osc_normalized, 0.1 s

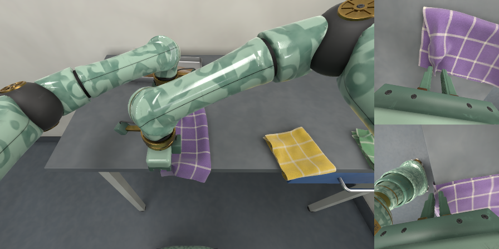R 358 59 901, 0 1 -100, 100 1 0, 12. L 552 58 895, 0 1 -100, -100 -1 0, 22. Base. Head 0 52. Camera 158 0 1325, 62 0 -79, 0 -100 0

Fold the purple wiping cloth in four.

[-0.010, -0.003, 0.005, 0.000, 0.000, 0.000, 0.21, 0.005, 0.003, 0.013, 0.000, 0.000, 0.000, 0.21, 0.000, 0.000, 0.000, 0.000, 0.000]
